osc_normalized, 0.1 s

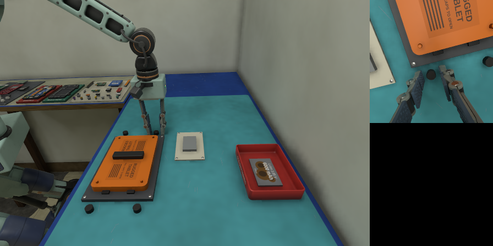R 548 -146 22, 1 0 -100, -92 40 -1, 32. Base. Camera 429 -744 400, 30 80 -52, 93 -38 -4

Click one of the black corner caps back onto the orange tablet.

[-0.002, 0.000, -0.001, 0.000, 0.000, 0.000, 0.91, 0.000, 0.000, 0.000]
